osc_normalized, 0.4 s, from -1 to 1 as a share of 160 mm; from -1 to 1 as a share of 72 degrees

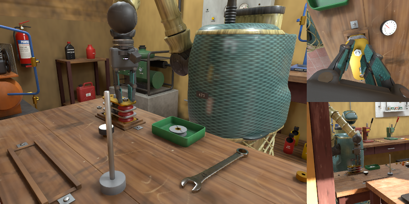R 549 -42 899, 0 0 -100, 94 -35 0, 26. Camera 880 506 1075, -60 -74 -30, -77 63 0

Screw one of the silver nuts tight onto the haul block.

[0.000, -0.001, 0.000, 0.000, 0.000, 0.241, 0.53]
